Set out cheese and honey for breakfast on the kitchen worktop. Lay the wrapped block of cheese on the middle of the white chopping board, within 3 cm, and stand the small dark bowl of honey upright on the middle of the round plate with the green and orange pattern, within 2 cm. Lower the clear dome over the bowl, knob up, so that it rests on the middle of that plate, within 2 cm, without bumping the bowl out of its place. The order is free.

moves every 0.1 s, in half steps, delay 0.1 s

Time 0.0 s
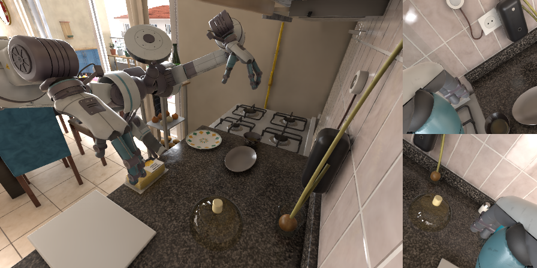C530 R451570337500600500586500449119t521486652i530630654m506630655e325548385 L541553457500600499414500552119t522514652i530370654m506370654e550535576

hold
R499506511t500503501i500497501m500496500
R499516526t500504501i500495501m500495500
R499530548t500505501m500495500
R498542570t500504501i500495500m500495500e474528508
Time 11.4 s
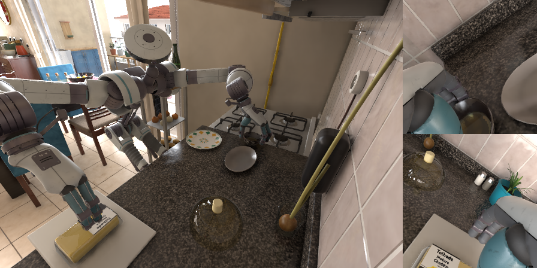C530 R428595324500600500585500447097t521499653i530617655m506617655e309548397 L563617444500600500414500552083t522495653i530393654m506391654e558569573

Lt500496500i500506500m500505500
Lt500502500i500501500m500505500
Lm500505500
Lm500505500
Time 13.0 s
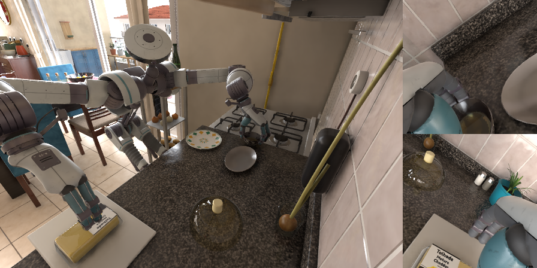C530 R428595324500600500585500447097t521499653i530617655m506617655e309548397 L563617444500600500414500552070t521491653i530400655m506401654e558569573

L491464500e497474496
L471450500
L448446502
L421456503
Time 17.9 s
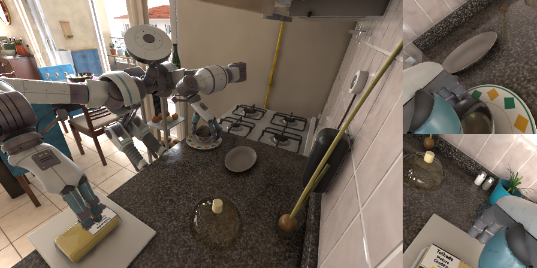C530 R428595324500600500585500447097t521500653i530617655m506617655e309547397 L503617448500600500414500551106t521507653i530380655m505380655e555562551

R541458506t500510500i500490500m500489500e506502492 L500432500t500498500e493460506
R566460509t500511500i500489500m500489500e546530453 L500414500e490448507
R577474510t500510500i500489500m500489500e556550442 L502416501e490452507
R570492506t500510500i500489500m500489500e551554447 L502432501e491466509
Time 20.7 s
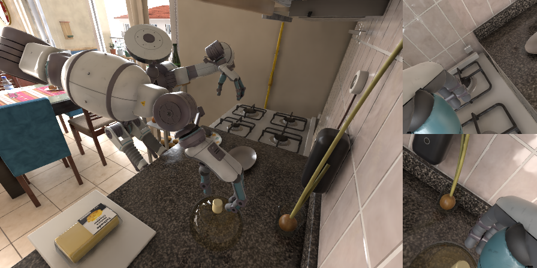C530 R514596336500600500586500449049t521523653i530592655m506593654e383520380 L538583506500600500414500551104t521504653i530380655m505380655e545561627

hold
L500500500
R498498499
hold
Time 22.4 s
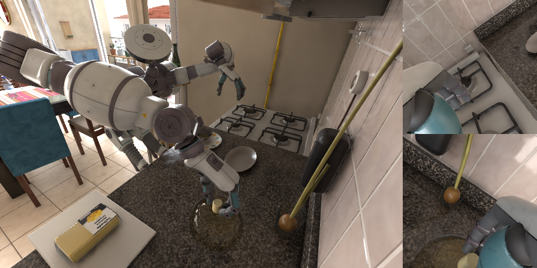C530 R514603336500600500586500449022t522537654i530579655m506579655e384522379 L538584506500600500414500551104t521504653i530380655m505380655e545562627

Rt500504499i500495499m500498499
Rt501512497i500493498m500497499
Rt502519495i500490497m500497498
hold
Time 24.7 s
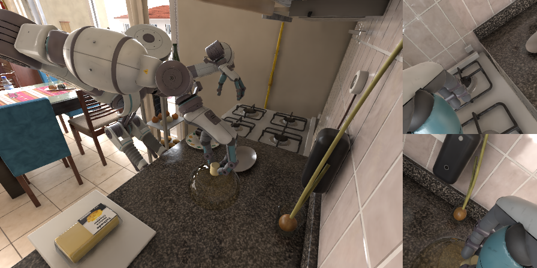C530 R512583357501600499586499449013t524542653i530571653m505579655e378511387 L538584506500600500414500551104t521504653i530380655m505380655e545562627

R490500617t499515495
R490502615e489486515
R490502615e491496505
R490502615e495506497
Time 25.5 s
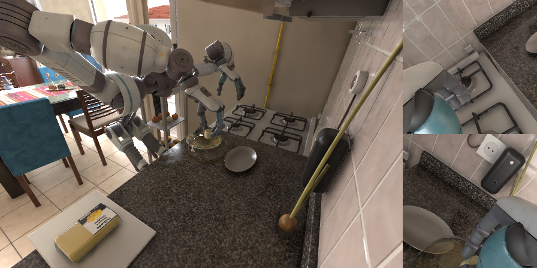C530 R508583406501600499586499448013t523542653i530570653m506579655e374502394 L538584506500600500414500551104t521504653i530380655m505380655e545562627

R492500616e530494503
R490500615e536494504
R490502615t497515495i500496499m501487495e543496502
R491504608e549502499
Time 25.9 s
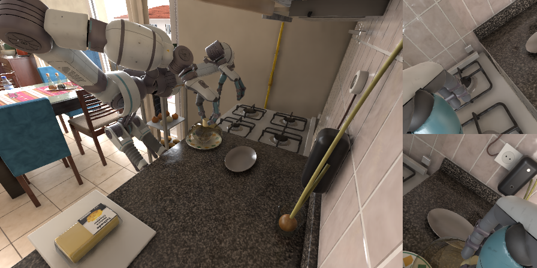C530 R506584430500600499586499448013t523542653i530570653m506579655e380501395 L538584506500600500414500551104t521504653i530380655m505380655e545562627

R493508596e554508494
R495514568e547516489
R498516543e535512492
R499512517
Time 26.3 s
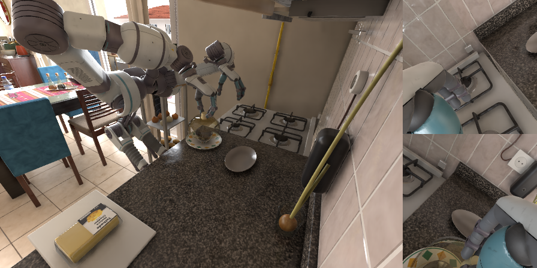C530 R504586448500600499586499448013t523541653i530570653m506579655e390502394 L538584506500600500414500551104t521504653i530380655m505380655e545562627

hold
R500500500
hold
R500502500t496515495i500497499
R504514500
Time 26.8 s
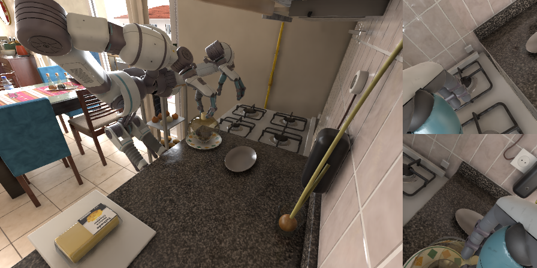C530 R504587449500600499586500449013t523541653i530570653m506579655e392502394 L538584506500600500414500551104t521504653i530380655m505380655e545562627

R506528501502500501500
R504540500
R500544500e523528480
R500538500e523536473
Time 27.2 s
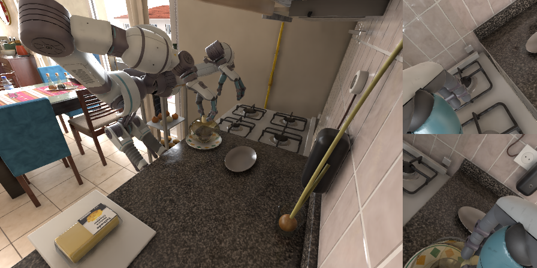C530 R505592449500600500586500449013t522541653i530570653m506580655e395503393 L538584506500600500414500551104t521504653i530380655m505380655e545562627

R500528500e517532477
R500514500e510518489
Rm501486494
hold
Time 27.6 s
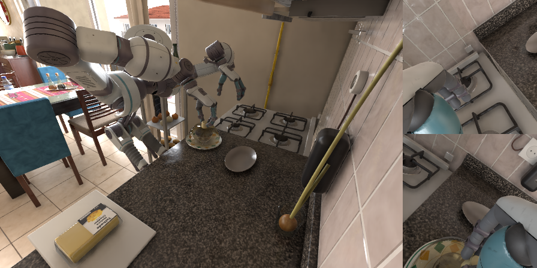C530 R505598449500600500586500449013t522541653i530570653m506580655e399509389 L538584506500600500414500551104t521504653i530380655m505380655e545562627

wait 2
Ri499499500m501485494
hold
R500504500
R500508500
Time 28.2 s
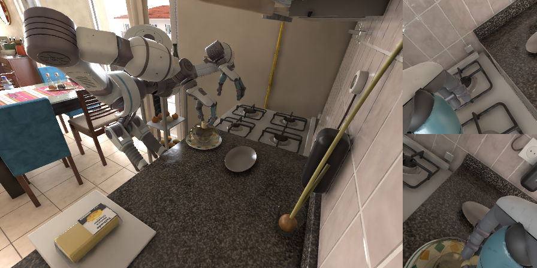C530 R505598449500600500586500449013t522541653i530570654m506580655e399510389 L538584506500600500414500551104t521504653i530380655m505380655e545562627

R500510500
R501498498
R501494498
hold
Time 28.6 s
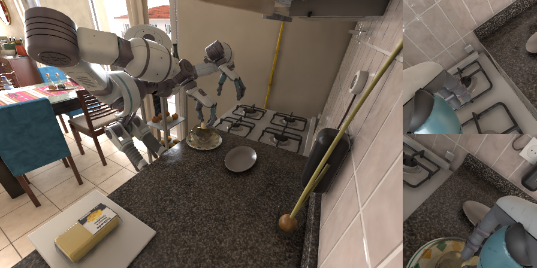C530 R505599449500600500586500449013t522541653i529569654m506579655e399510389 L538584506500600500414500551104t521504653i530380655m505380655e545562627

hold
hold
hold
R500500500497500501500
R500504504493500501500
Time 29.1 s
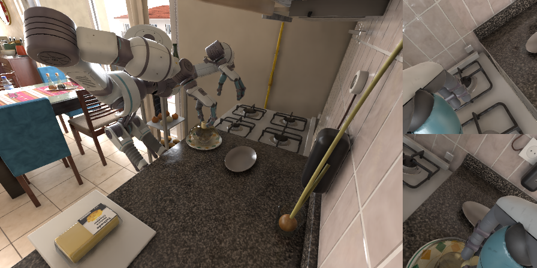C530 R505598449500600500586500449013t521541653i529570654m506579655e399509389 L538584506500600500414500551104t521504653i530380655m505380655e545562627

R502506510491500500500
R503506512491500500500e526498506
R501506507493500501500e524510496
R499508502e517520488
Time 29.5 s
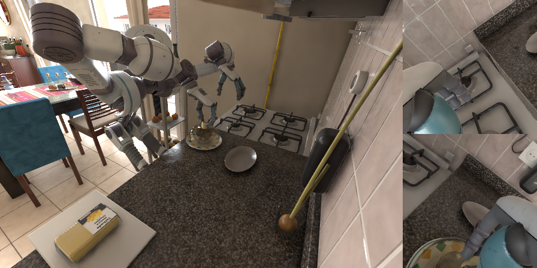C530 R505599451499600495586498449013t521541653i529570654m506579655e403508391 L538584506500600500414500551104t521504653i530380655m505380655e545562627

R499500497500500500500e500500500
R500500500e495490506
Re498494504
hold
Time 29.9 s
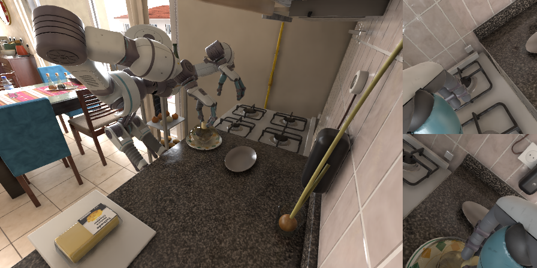C530 R505599451499600494586497449013t521541653i529569654m506579655e404508391 L538584506500600500414500551104t521504653i530380655m505380655e545562627

hold
hold
Rt498513496i501500500m501487495e504508495
R500502500t499506499i501500500m500494498e505516489
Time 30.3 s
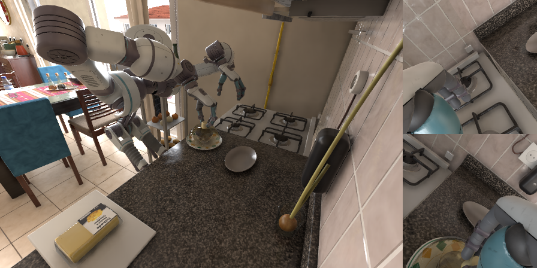C530 R505599451499600494586498449013t521541653i529569654m506579655e404508391 L538584506500600500414500551104t521504653i530380655m505380655e545562627

Rt500499500i499500500m500499500e506520487
Ri499501500m500501500e506520487
hold
Rt500500499i500502500m500501500
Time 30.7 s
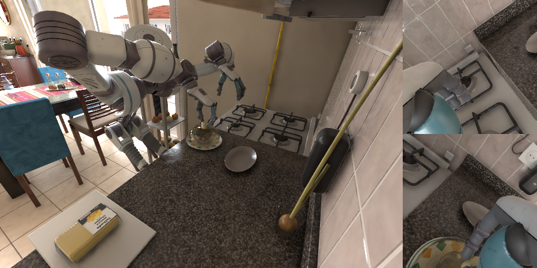C530 R505599451499600494586497449016t521539653i529570654m505580656e405512388 L538584506500600500414500551104t521504653i530380655m505380655e545562627

Rt500499500i500503500m500502500
Rt500494500i500509500m500505499
R500498500t500490501i500514501m501508499
R500494500t500498500i501506501m500500499
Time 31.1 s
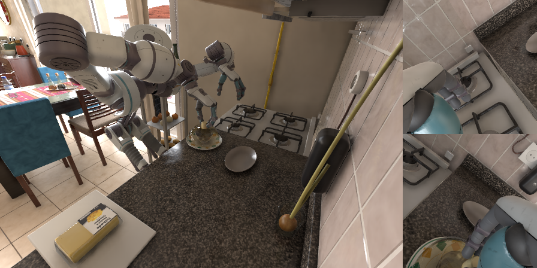C530 R505600451499600494586497449020t521537653i529573653m505583655e405512388 L538584506500600500414500551104t521504653i530380655m505380655e545562627

R502482501t500498500i501505501m500500499
R502466501t500497500i500505500m500502500
R500444500t500492500i500509500m500507500e479486508
R499428502t500489500i500511500m500510500e472484507
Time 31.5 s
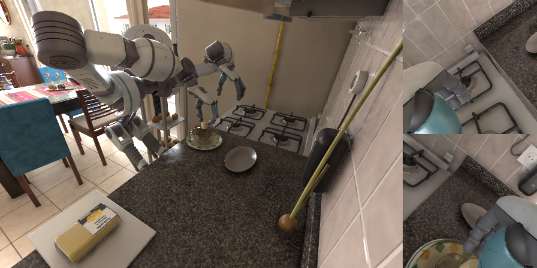C530 R505596451499600494586498449032t521532653i530583655m506586654e404511389 L538584506500600500414500551104t521504653i530380655m505380655e545562627

R500422500t500488500i500511500m500511500e473482510
R500428500t500488500i500511500m500511500e477480511
R500446500t500490500i500510500m500509500e482486509
R500464500m500505500e489492506
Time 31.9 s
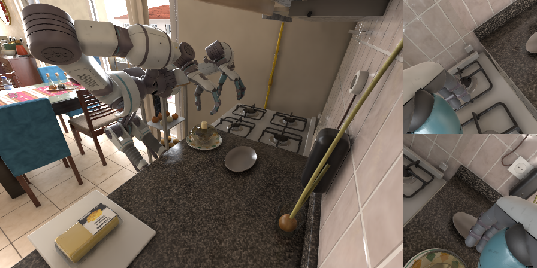C530 R505581451499600494586497449058t521519653i530597655m506599654e398507390 L538584506500600500414500551104t521504653i530380655m505380655e545562627

R501484498
R501494498
hold
hold
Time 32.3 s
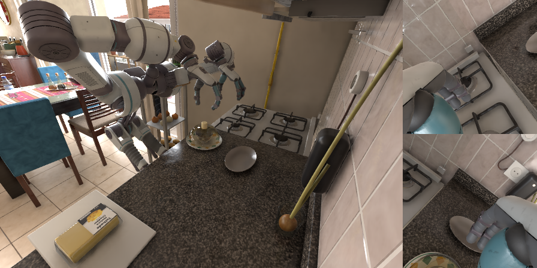C530 R505576451499600494586498449070t521513653i530603655m506604654e397506391 L538584506500600500414500551104t521504653i530380655m505380655e545562627

hold
hold
hold
hold
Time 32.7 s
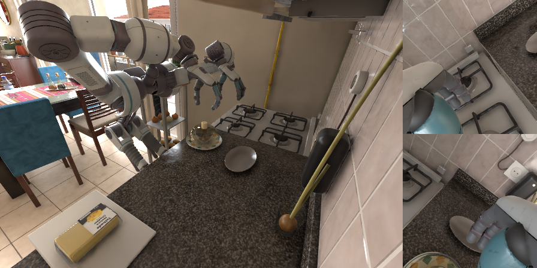C530 R505576451499600494586498449070t521513653i530603655m506604654e397506391 L538584506500600500414500551104t521504653i530380655m505380655e545562627

hold
hold
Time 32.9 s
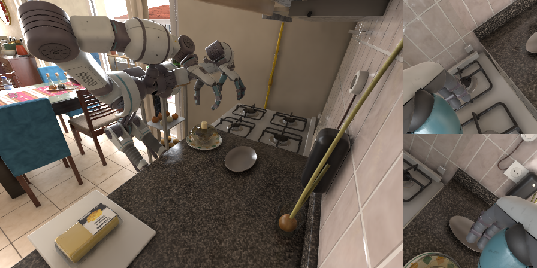C530 R505576451499600494586498449070t521513653i530603655m506604654e397506391 L538584506500600500414500551104t521504653i530380655m505380655e545562627

hold
hold
hold
hold
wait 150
done
